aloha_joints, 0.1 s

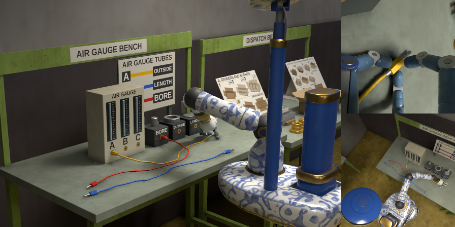R joints -16 73 -63 85 38 23 100, 605 -358 873, 17 -70 -69, -77 -54 35, 22, tips 0 -19 132, 16 10 132, -16 9 133. Torso joints 526. Base. Camera -986 1685 1671, 66 -71 -26, -73 -68 0
[-0.285, 1.271, -1.091, 1.490, 0.669, 0.403, 1.751, 0.15, 0.000, -0.019, 0.132, 0.016, 0.010, 0.132, -0.016, 0.009, 0.133, 0.526, 0.000, 0.000, 0.000]

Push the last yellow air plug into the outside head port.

[-0.285, 1.272, -1.091, 1.490, 0.669, 0.403, 1.751, 0.10, 0.000, -0.016, 0.132, 0.012, 0.007, 0.132, -0.011, 0.006, 0.133, 0.526, 0.000, 0.000, 0.000]
